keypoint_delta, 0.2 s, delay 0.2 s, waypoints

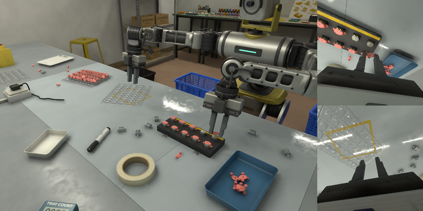R -128 375 936, -12 98 -13, 73 0 -68, 31. L 180 413 574, -15 97 -18, 84 3 -55, 23. Base. Camera 486, -1 48 88, 100 2 0

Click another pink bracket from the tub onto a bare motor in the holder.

R500500499500501502500501502 L498520511473498506515500487 B500500500
